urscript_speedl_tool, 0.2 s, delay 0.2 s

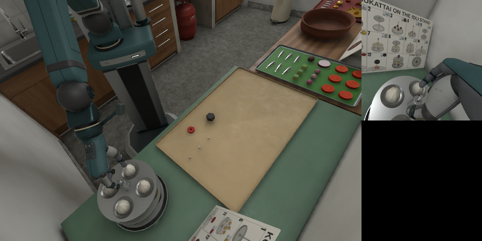R -236 474 191, 21 98 -1, -5 0 -100, 27, tips 15 18 124, 15 76 125, 6 43 74. Camera 705, -11 79 60, 99 14 0

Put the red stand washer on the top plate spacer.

speedl(in_tool([0.133, -0.161, 0.108, 0.08, -0.06, -0.41]), a=5)
rq_move(182)
set_thumb([0.000, 0.000, 0.000])
set_index([0.000, 0.000, 0.000])
set_middle([0.000, 0.000, 0.000])
